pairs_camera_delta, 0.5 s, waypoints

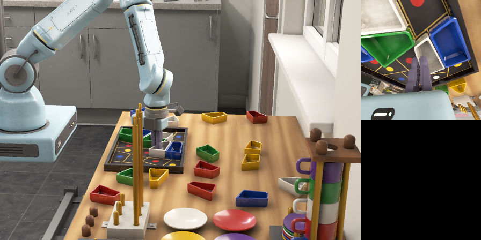R -68 73 1756, 1 95 31, 86 15 -48, 3. Base. Camera 678, 1 -95 -33

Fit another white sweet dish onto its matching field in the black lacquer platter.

position x=+0 y=+2 z=+1 grip=+15 | base forward=+0 left=+0 turn_left=+0.0
